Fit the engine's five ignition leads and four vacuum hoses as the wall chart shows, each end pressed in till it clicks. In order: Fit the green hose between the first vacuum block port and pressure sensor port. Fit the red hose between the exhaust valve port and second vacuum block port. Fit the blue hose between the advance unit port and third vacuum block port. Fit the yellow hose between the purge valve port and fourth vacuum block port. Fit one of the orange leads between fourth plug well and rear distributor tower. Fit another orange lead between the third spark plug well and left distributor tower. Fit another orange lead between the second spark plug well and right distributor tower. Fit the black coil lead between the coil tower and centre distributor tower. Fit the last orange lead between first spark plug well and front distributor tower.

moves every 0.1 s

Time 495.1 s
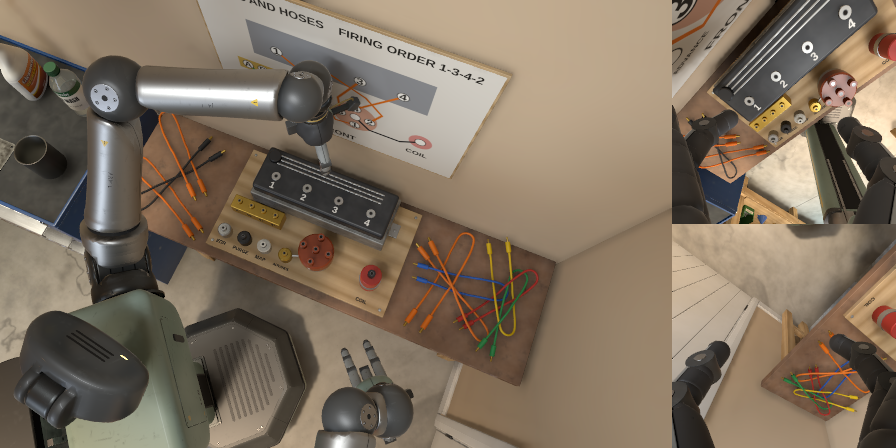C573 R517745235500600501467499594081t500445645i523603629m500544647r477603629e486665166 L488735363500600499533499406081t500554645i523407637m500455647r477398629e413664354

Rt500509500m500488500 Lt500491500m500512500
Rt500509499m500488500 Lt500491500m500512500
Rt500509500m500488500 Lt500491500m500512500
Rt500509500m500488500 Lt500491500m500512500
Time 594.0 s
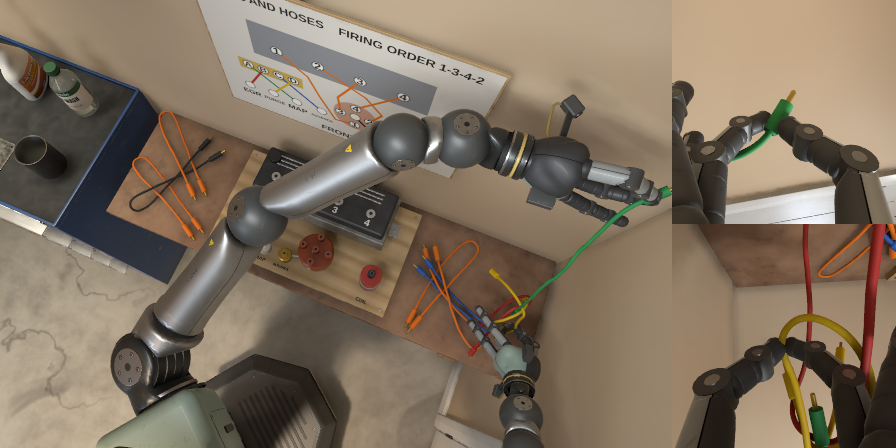C573 R601778270528564572407499536000t500492645i523590639m500508647r477590639e556712149 L594639299592492462483403481003t500504639i523422645m500483649r477422645e465688310

R503526504499506500500i500497502r500495503 L489498507
R503527503500507500500r500493504e502511515 L488497507
R503525504500507499500r500493504e502512516 L489498506
R504524504500507499500m500458468e502515516 L490499506
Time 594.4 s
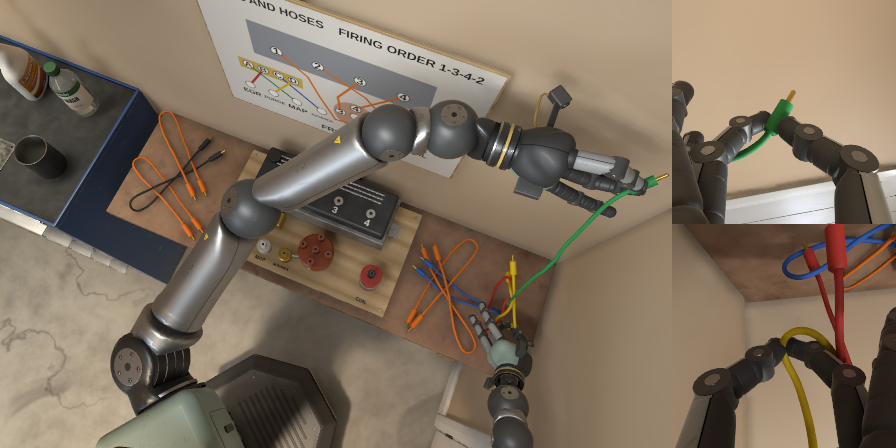C573 R603789272535564568411500545000t500494644i523587642m500506646r477583643e557716154 L590639302592492462483403481003t500503639i523422645m500483649r477422645e462689313

R503526504500508500500r500496502 L490499507
R504527503500508500500i500502499r500497501 L489498507
R504528503499507499500r500497501 L489496507
R503529503499506499500r500497501 L489495507
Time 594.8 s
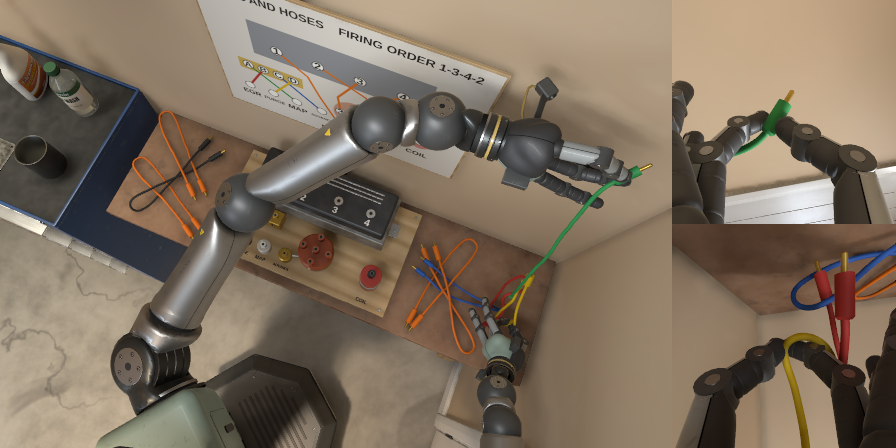C573 R605800275542564565416499555000t500495643i523588641m500506646r477579645e557723159 L586639306592491462483403481003t500502638i523422645m500481649r477422645e459691316

R503529503499506499500 L489496506
R503529501499505499500 L491496504
R503524502499504499500
R502511503500502499500e499507512
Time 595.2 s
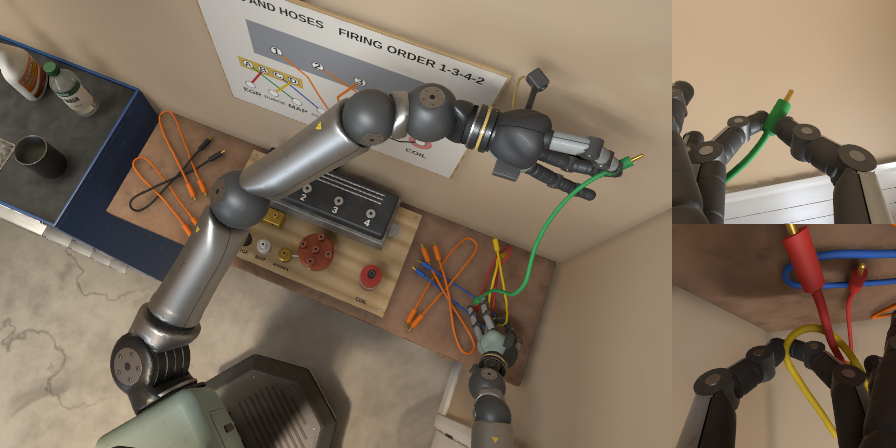C573 R607811276546564561420500560000t500495643i523588640m500506646r477578645e557730165 L584638308592491462483403481003t500502639i523422645m500481649r477422645e457690317

hold
hold
hold
hold
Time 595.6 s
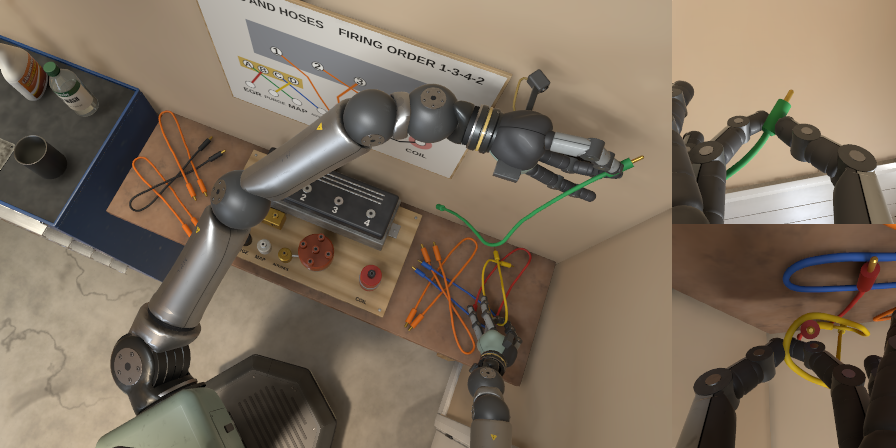C573 R607811276546564561420500560000t500495643i523588640m500506646r477578645e557730166 L584638308592491462483403481003t500502639i523422645m500481649r477422645e458690317

hold
R500499499 L499500499
L500500499
hold
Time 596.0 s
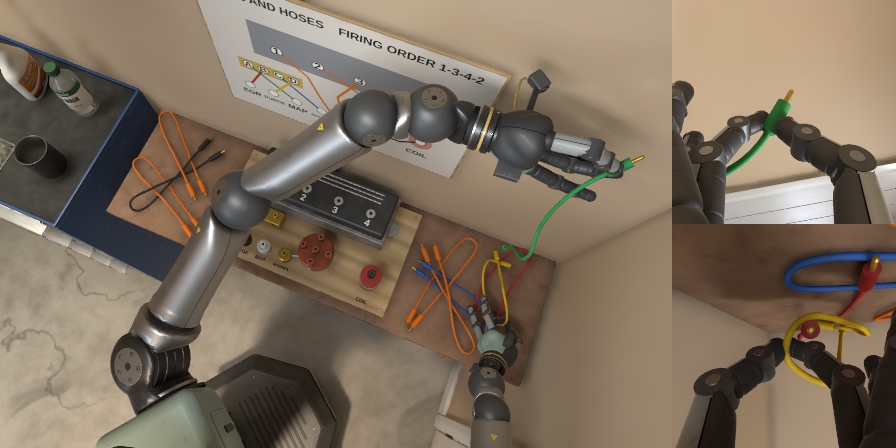C573 R607811276546564561420500560000t500495643i523588640m500506646r477578645e557730166 L584639308592492462483403481003t500502639i523422645m500481649r477422645e458690317

hold
hold
hold
hold
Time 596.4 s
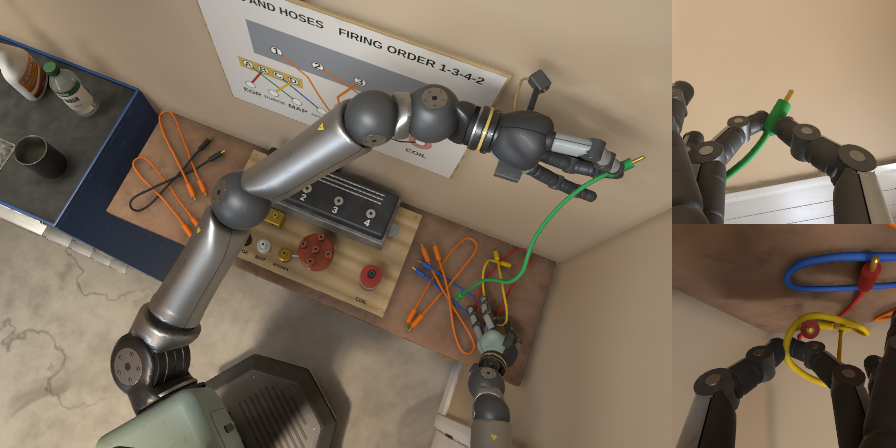C573 R607811276546564561420500560000t500495643i523588640m500506646r477578645e557730166 L584639308592491462483403481003t500502639i523422645m500481649r477422645e458690317

hold
hold
hold
hold
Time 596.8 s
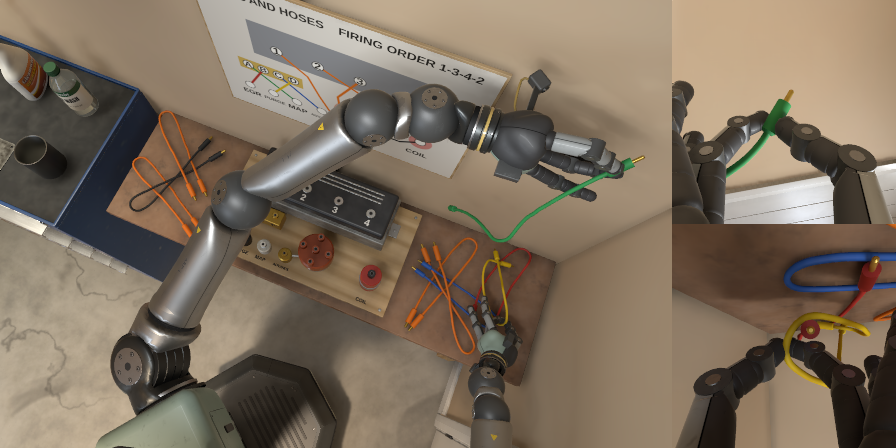C573 R607811276546564561420500560000t500495643i523588640m500506646r477578645e557730166 L584639308592492462483403481003t500502639i523422645m500481649r477422645e458690317

hold
hold
hold
hold
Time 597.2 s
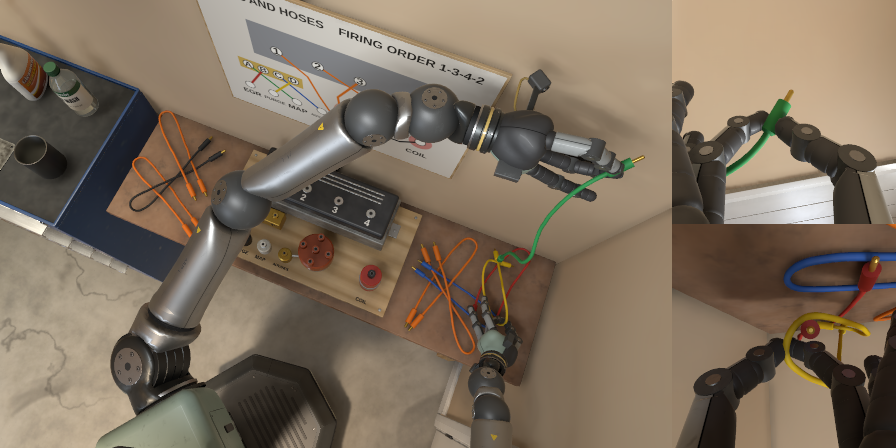C573 R607811276546564561420500560000t500495643i523588640m500506646r477578645e557730166 L584639308592491462483403481003t500502639i523422645m500481649r477422645e458690317

hold
hold
hold
hold
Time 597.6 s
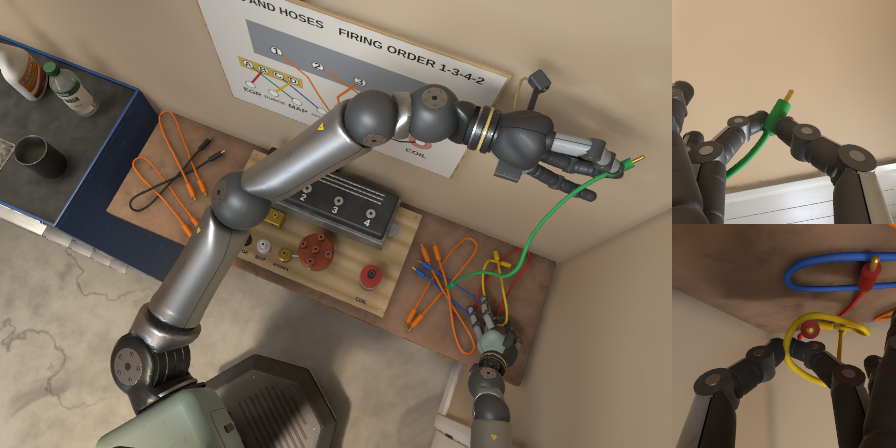C573 R607811276546564561420500560000t500495643i523588640m500506646r477578645e557730166 L584639308592491462483403481003t500502639i523422645m500481649r477422645e458690317

hold
hold
hold
hold
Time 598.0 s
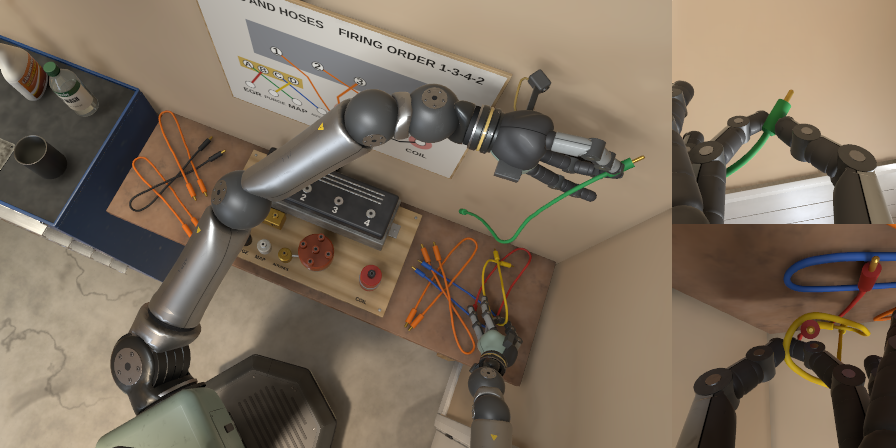C573 R607811276546564561420500560000t500495643i523588640m500506646r477578645e557730166 L584639308592492462483403481003t500502639i523422645m500481649r477422645e458690317

hold
hold
hold
hold
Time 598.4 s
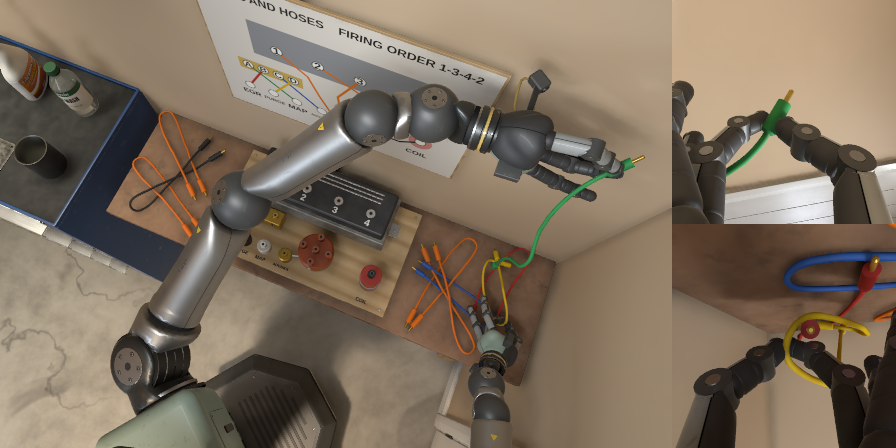C573 R607811276546564561420500560000t500495643i523588640m500506646r477578645e557730166 L584639308592491462483403481003t500502639i523422645m500481649r477422645e458690317

hold
hold
hold
hold
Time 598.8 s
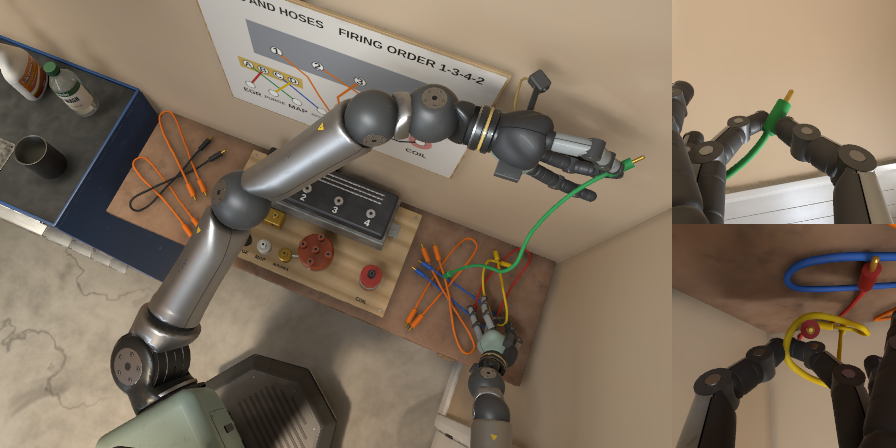C573 R607811276546564561420500560000t500495643i523588640m500506646r477578645e557730166 L584639308592492462483403481003t500502639i523422645m500481649r477422645e458690317

hold
hold
hold
hold
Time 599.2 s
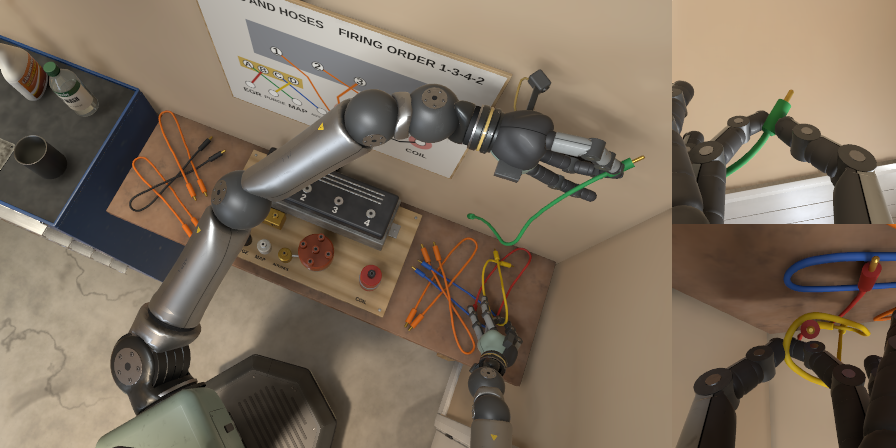C573 R607811276546564561420500560000t500495643i523588640m500506646r477578645e557730166 L584639308592492462483403481003t500502639i523422645m500481649r477422645e458690317

hold
hold
hold
hold
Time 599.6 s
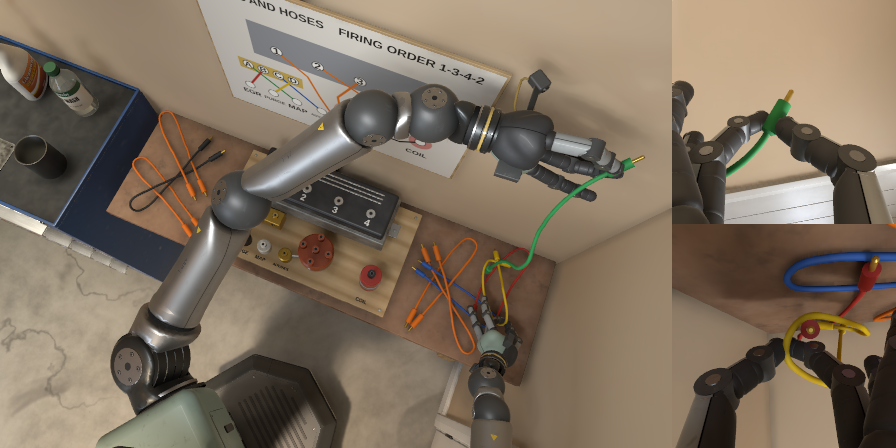C573 R607811276546564561420500560000t500495643i523588640m500506646r477578645e557730166 L584639308592491462483403481003t500502639i523422645m500481649r477422645e458690317

hold
R501485498500501500500
R502470498500503500500
R504459498500504500500
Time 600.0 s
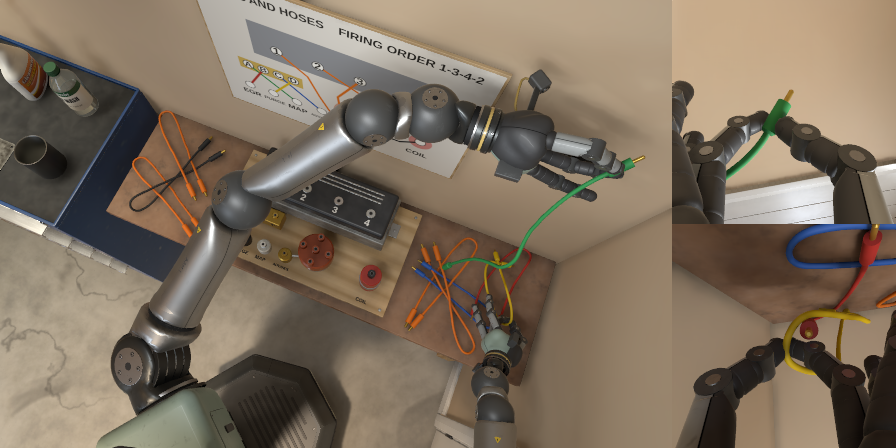C573 R608803276548564560422500563000t500495643i523588640m500506646r477578645e557727165 L585639308592492462483403481003t500502639i523422645m500481649r477422645e458690317

R505457499499505501500e498478504
R508455500499506501500e497477508
R509455502499506500500e496479510
R511458501499506500500e495481509
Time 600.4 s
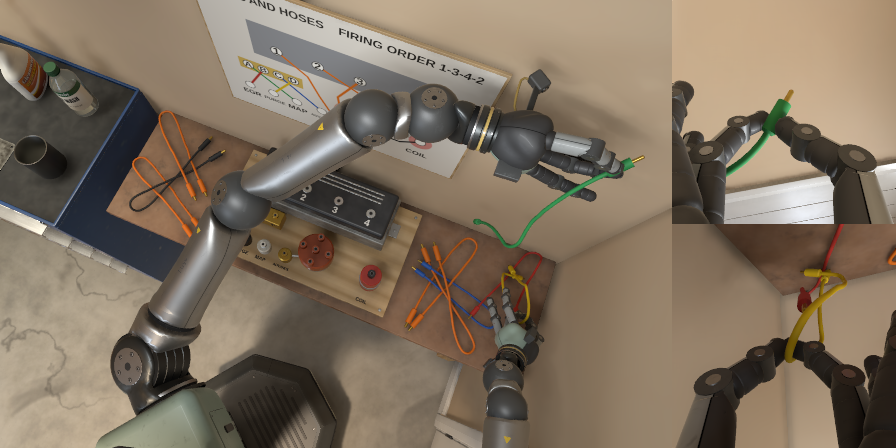C573 R612784276552565555427500569000t500495643i523588640m500505646r477578645e556717166 L584639308592491462483403481003t500502639i523422645m500481649r477422645e458690317

R511465498500507500500e496484511
R505494490500507501500
R496524483500507501500
R492539479500507500500
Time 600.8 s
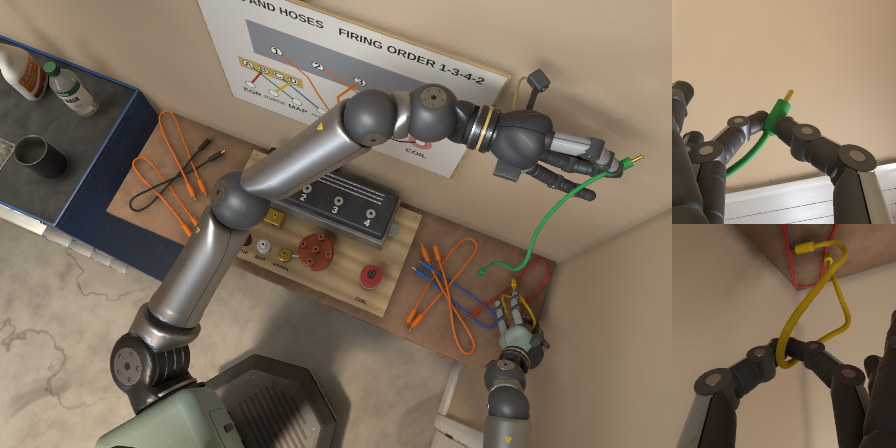C573 R613786272557566549435499576000t500495643i523588640m500505646r477578645e555715166 L584639308592491462483403481003t500502639i523422645m500481649r477422645e458690317

R491540479500507500500
R490538479499506500500e503517497
R490537479499506500500e501515496
R490534480500505500500e502517495
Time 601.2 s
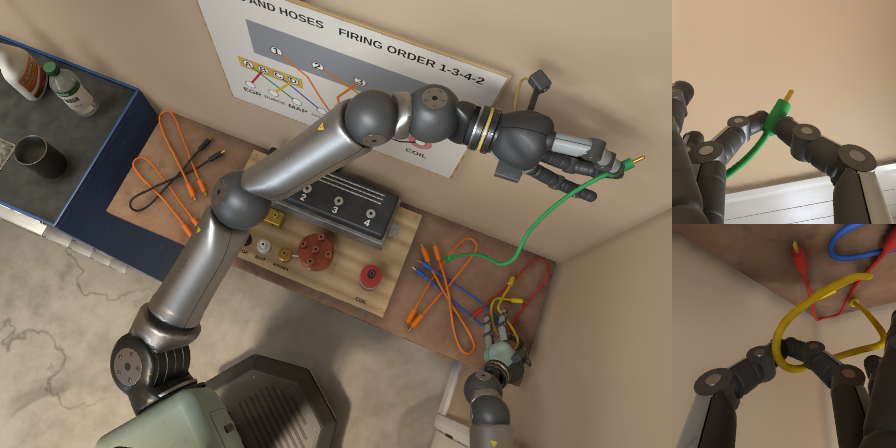C573 R609803263561566543442500582000t500495643i523588640m500505646r477578645e557722163 L584639308592491462483403481003t500502639i523422645m500481649r477422645e458690317

R490531481500504500500e502518494
R492525483500503500500e501515494
R494520486500502500500e502510497
R496511492500501500500
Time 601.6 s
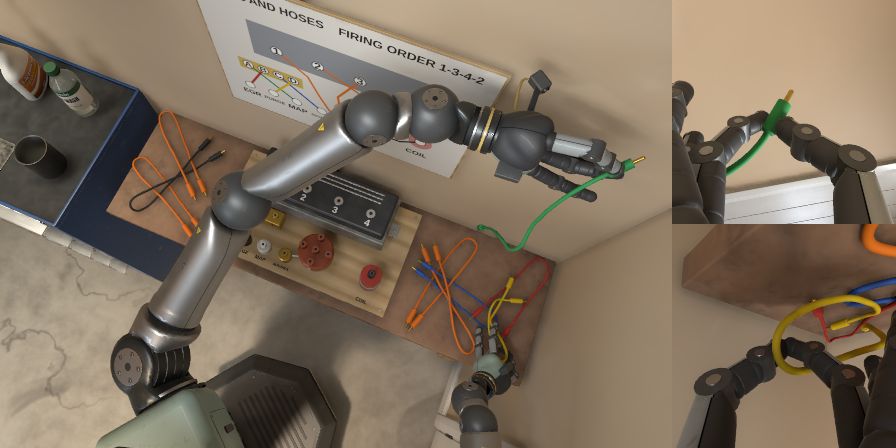C573 R607813256563566541446500584000t500495643i523588640m500505646r477578645e557728159 L585639308592492462483403481003t500502639i523422645m500481649r477422645e458690317

hold
hold
hold
hold
